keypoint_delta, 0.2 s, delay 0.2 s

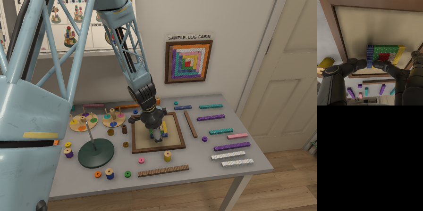R 6 649 591, 23 97 11, -13 -8 99, 12, tips 0 -20 158, 30 115 164, 0 16 160, -30 114 165. Camera 679, 0 63 78, 100 -1 0

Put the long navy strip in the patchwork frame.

R536466523487501477513500484t500499500i500508494m500503500r500509494
